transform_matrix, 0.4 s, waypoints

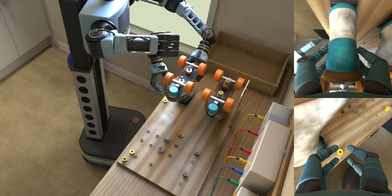R 334 -112 92, 34 -59 -74, -87 -50 0, 21, tips 19 -19 131, 19 18 131, -19 19 131, -19 -19 131. L 466 -50 155, -28 -77 -57, 94 -34 0, 66, tips 19 41 131, 19 -41 131, -19 -42 131, -19 42 131. Base. Camera 418 -1084 1118, -11 65 -75, 98 19 2
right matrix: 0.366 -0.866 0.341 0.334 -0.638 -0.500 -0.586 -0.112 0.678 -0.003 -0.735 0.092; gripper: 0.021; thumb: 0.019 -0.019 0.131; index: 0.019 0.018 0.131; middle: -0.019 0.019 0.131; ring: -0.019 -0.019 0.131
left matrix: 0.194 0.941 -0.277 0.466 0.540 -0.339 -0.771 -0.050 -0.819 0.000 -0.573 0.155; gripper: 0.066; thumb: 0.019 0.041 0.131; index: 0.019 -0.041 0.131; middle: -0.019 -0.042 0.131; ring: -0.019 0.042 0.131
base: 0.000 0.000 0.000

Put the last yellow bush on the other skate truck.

right matrix: 0.370 -0.865 0.338 0.333 -0.645 -0.501 -0.577 -0.112 0.669 -0.005 -0.744 0.071; middle: -0.019 0.018 0.131
left matrix: 0.195 0.941 -0.277 0.466 0.539 -0.339 -0.771 -0.050 -0.819 0.001 -0.574 0.155; gripper: 0.052; thumb: 0.019 0.013 0.125; index: 0.020 0.002 0.118; middle: -0.018 0.001 0.118; ring: -0.018 -0.001 0.119
